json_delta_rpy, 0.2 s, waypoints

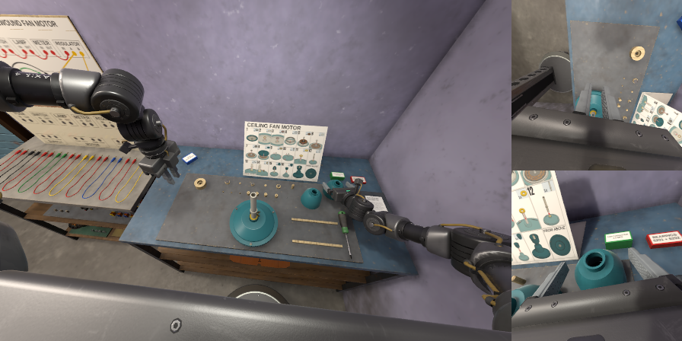R 664 -347 72, 89 11 -45, 13 -99 0, 110. L 449 318 323, 0 0 -100, 98 -18 0, 19. Base. Head 6 50. Camera 127 8 777, 64 6 -77, 10 -100 0

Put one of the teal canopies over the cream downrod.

{"right": {"position": {"x": 1.1, "y": 0.2, "z": -23.1}, "rotation": {"roll": -0.1, "pitch": 0.0, "yaw": -0.1}}}
